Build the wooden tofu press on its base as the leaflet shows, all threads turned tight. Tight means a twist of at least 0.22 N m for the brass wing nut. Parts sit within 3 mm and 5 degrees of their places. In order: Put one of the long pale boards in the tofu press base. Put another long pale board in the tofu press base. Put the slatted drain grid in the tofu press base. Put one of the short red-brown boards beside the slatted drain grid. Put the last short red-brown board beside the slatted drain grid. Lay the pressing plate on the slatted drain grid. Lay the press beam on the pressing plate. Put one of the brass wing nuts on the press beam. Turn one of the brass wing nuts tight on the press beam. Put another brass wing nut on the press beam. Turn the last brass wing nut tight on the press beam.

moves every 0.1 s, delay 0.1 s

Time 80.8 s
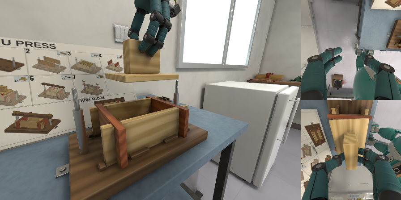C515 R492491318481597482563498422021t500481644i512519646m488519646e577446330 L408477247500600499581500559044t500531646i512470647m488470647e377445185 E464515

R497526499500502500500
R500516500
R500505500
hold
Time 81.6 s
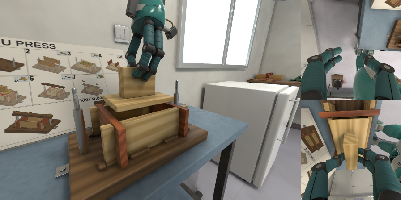C515 R490502317480597483559498419021t500481644i512519646m488519646e576449331 L408477247500600499581500559044t500531646i512470647m488470647e376445185 E464515

R501506499499500499500
R501506499t500537478i500466483m500467483
R500506500
R500507500
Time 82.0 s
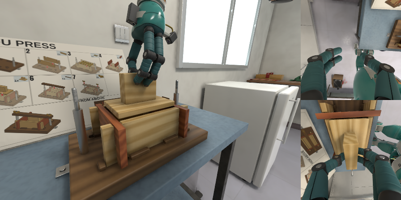C515 R490506317481597482559497419021t500481644i512519646m488519646e575450332 L408477247500600499581500559044t500531646i512470647m488470647e376445185 E464515

R500506500
R500504500
hold
hold
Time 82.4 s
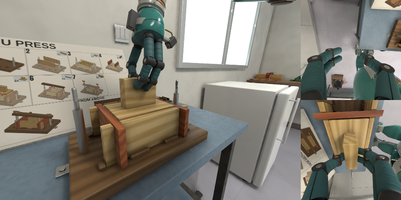C515 R490508317481597482559497419021t500481644i512519646m488519646e575451332 L408477247500600499581500559044t500531646i512470647m488470647e376445185 E464515

hold
R500510500
R500521500
R501525500
R500522500
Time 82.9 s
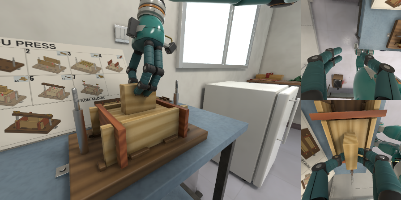C515 R490512317481597482559496419021t500481644i512519646m488519646e575453332 L408477247500600499581500559044t500531646i512470647m488470647e376445185 E464515

R500517500
R500511500
hold
R500501500
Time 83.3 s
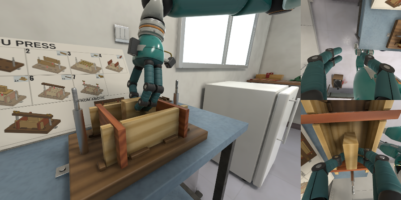C515 R490520317481597482559496419021t500481644i512519646m488519646e575456333 L408477247500600499581500559044t500531646i512470647m488470647e376445185 E464515

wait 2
Rt500520491i500482493m500482493
Rt500499500i500499500m500499500
Rt500499500i500501500m500501500
R500501500t500498500i500503500m500503500
Rt500498500i500503500m500503500
Rt500493500i500508500m500508500
